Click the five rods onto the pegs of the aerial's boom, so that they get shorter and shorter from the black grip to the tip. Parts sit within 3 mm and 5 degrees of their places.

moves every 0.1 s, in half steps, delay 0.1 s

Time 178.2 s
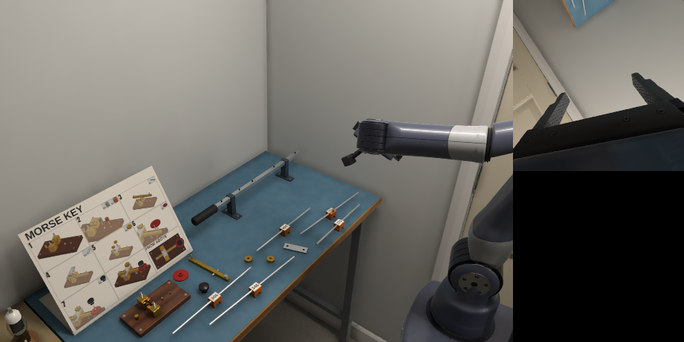C532 R581652521531551580424463553110e638604440

hold
B505498500
B516494500
R498502504 B531488500
B543483499
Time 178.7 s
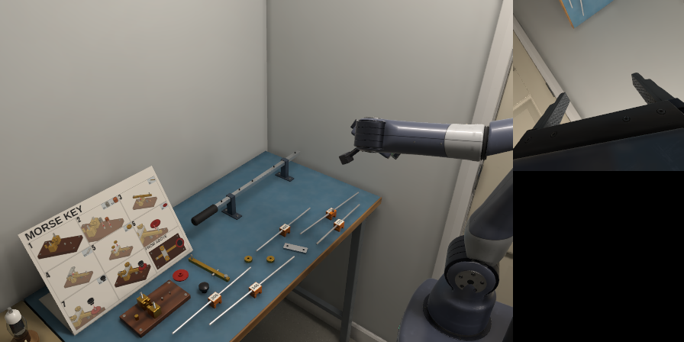C532 R579652524531551580424462553110e637604442

B547481499
B544483500
B536486500
B523491500
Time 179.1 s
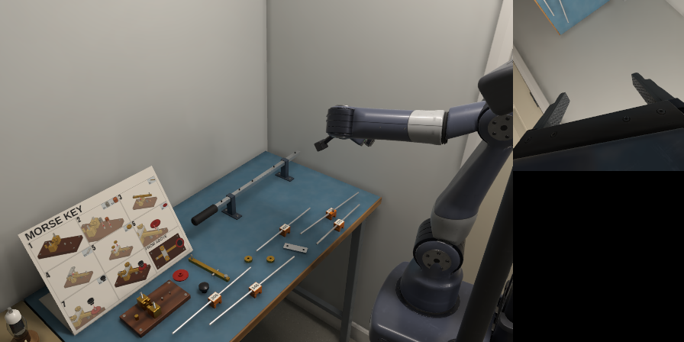C532 R565653542531552580424463553110e624604459

hold
hold
hold
hold
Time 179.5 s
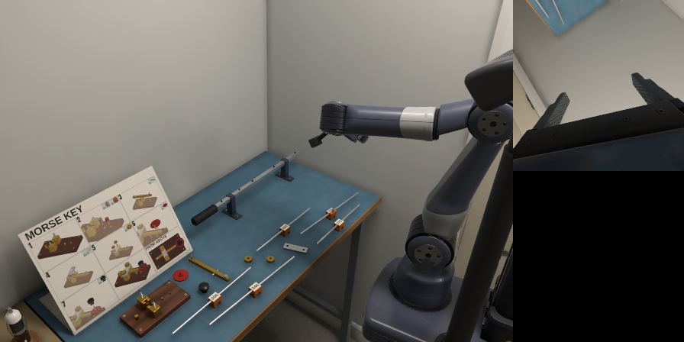C532 R563652544531551580424463553110e620604463

hold
hold
hold
R493520498485498497500
R486546495468498494491
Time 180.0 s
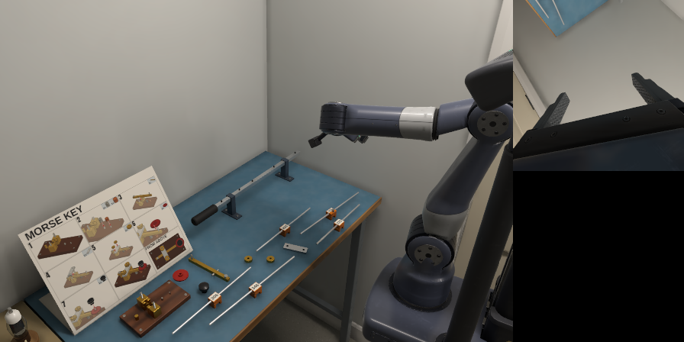C532 R563653545531551580424463553110e620604464

R476570488452496494500
R466586478441492495483
R457592467433490501500
R448592459429488506492
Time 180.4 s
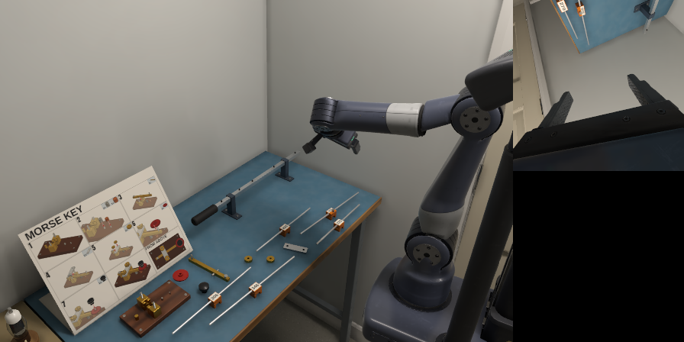C532 R558667542531574559421486559093e612603467

R438588452428486515500
R428580449430486523491
R419568453434488533500
R410562461436490539491
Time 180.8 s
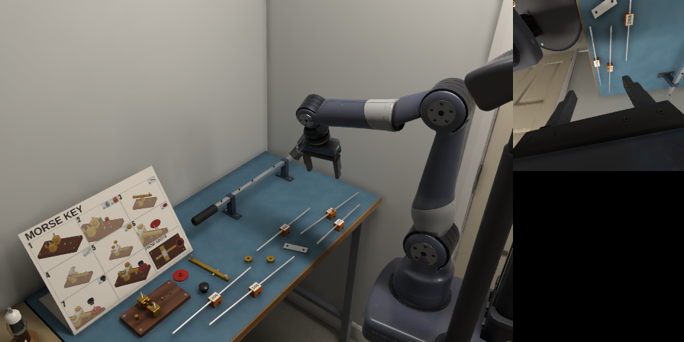C532 R544686532518597515415508553076e599603475

R405556477442496546500
R404552500448502550491
R419556529458508547500
R442564552468516537492
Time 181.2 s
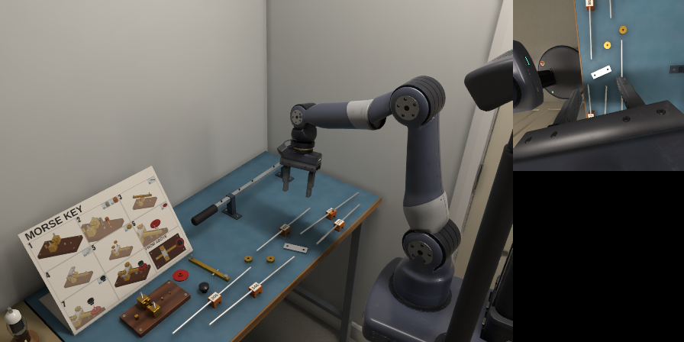C532 R524699527486595472412501548059e587607489

R475572562477518523500
R502578562484518509500
R517576555488516501500
R524568545492514496500
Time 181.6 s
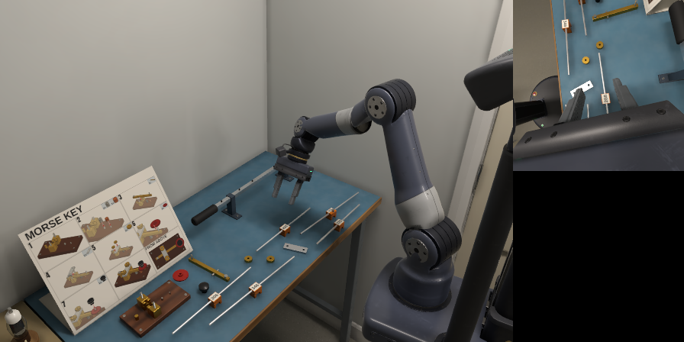C532 R517715539465584459419495559051e579616508

R521550531495510496500
R516534521498506497500
R507518510
hold
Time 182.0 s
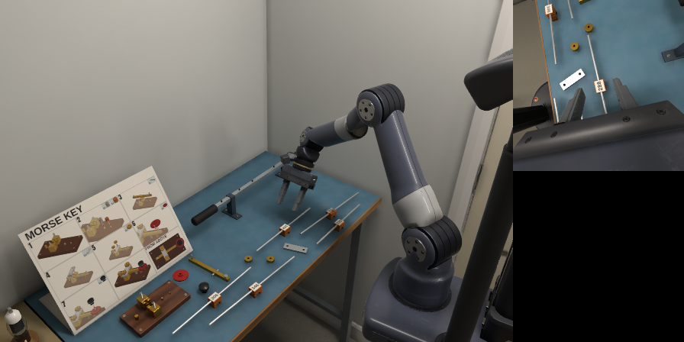C532 R521726547463582457424500565051e577623518

hold
hold
hold
R503498498
R503496498
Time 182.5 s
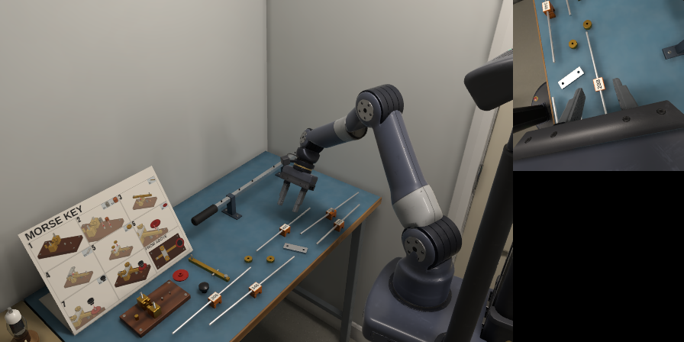C532 R521727547463583457424500565051e576623518

hold
R502498499
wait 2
R502518496500502500493
R501538492
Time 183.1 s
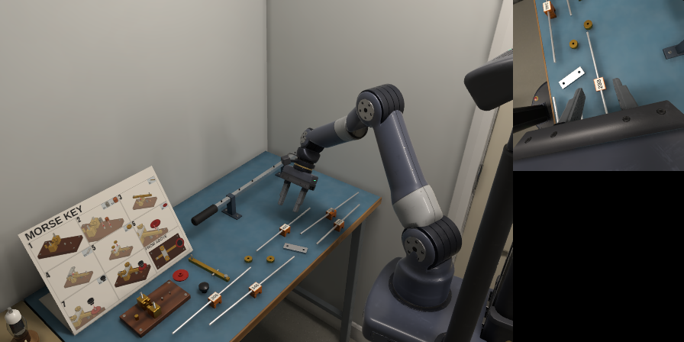C532 R521727547463583457424500565051e577623518

R499548488498502501500
R496548485
R492546486
R490540487500500500495
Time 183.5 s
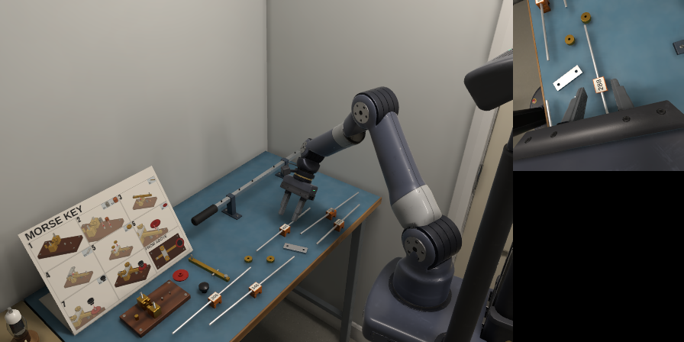C532 R521736545462582457425500566044e574626521

R492534489
R493526490
R498516494
hold
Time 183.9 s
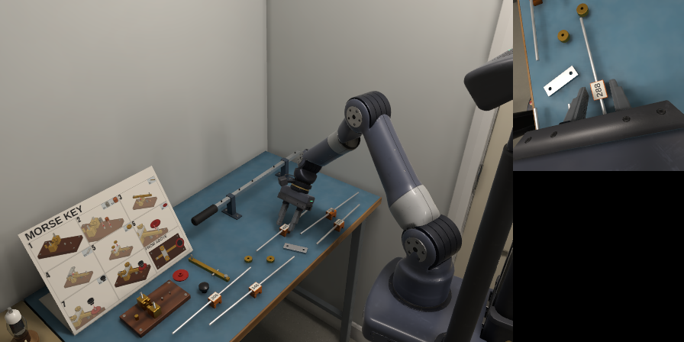C532 R518744543463582457425500566039e570630523

hold
R502498499501500502461
hold
hold
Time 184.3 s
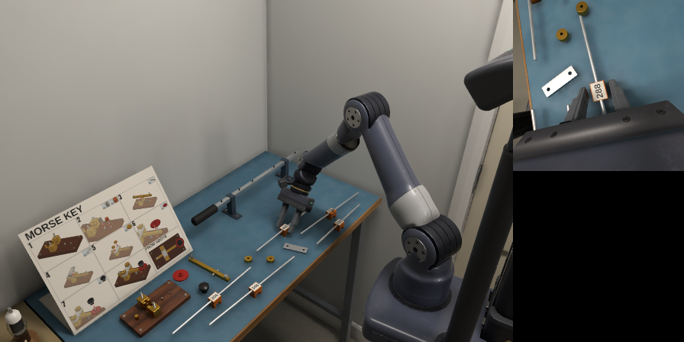C532 R518745542462582457425500566034e570630523

hold
hold
hold
R501476502500502500500
R501452504500504500500
